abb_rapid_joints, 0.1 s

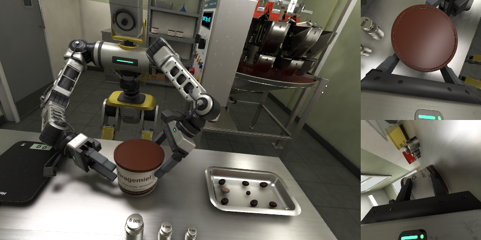R joints 54 6 -41 59 -87 40 47, 638 83 957, 42 89 -19, -31 -6 -95, 47. L joints 112 -13 131 61 85 87 -115, 598 199 980, 15 -56 -82, -97 -26 0, 99. Torso joints 368. Camera 1008 204 1355, -86 10 -50, 2 99 15
T_ROB_R: MoveAbsJ [54.1,5.8,-41.1,59.0,-86.6,39.8,47.1], vmax, fine, tool0;
T_ROB_R: g_MoveTo 46.6;
T_ROB_L: MoveAbsJ [112.4,-12.7,130.7,60.6,85.3,87.0,-115.1], vmax, fine, tool0;
T_ROB_L: g_MoveTo 99.4;
Set_torso [368.2];

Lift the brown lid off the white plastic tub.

T_ROB_R: MoveAbsJ [53.8,5.0,-39.9,57.9,-84.3,41.1,44.9], vmax, fine, tool0;
T_ROB_R: g_MoveTo 46.1;
T_ROB_L: MoveAbsJ [112.3,-12.5,130.9,60.4,85.4,87.5,-115.9], vmax, fine, tool0;
T_ROB_L: g_MoveTo 105.4;
